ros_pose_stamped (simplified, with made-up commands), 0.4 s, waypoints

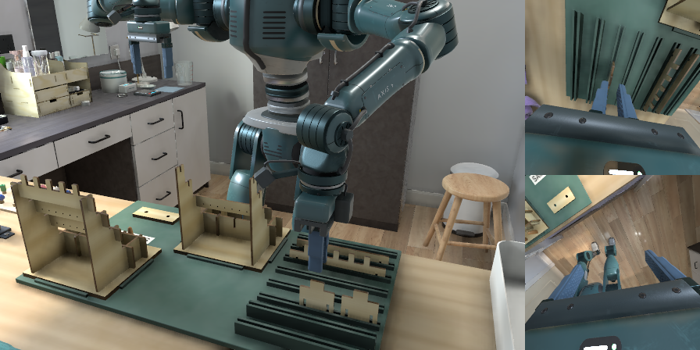R 298 -198 312, 1 0 -100, 0 -100 0, 110. L 522 436 110, 0 0 -100, -96 -27 0, 17. Base. Camera 1035 727 487, -73 -57 -38, -61 79 -1
right_pose: {position: {x: 0.2985, y: -0.1984, z: 0.3116}, orientation: {x: 1.000, y: 0.000, z: 0.003, w: 0.001}}
right_gripper: {position: 0.1100}
left_pose: {position: {x: 0.5223, y: 0.4355, z: 0.1102}, orientation: {x: 0.798, y: -0.602, z: 0.002, w: 0.002}}
left_gripper: {position: 0.0172}
base: {forward: 0.0000, left: 0.0000, turn_left: 0.000}

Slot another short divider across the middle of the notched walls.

right_pose: {position: {x: 0.2984, y: -0.1986, z: 0.3118}, orientation: {x: 1.000, y: 0.000, z: 0.003, w: 0.001}}
left_pose: {position: {x: 0.5256, y: 0.4363, z: 0.0605}, orientation: {x: 0.791, y: -0.612, z: 0.002, w: 0.000}}
base: {forward: -0.0001, left: -0.0001, turn_left: 0.000}
